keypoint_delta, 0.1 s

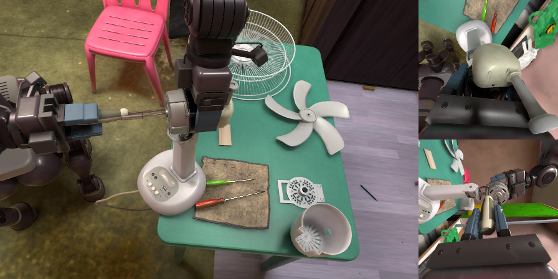R -166 417 276, 97 4 25, 1 -99 12, 25. L 24 394 297, -4 97 -24, 24 -22 -94, 74. Camera 1447, 9 86 51, 99 -10 0

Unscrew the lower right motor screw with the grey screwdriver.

R504497502502470492496528505 L498498499492502507494497489
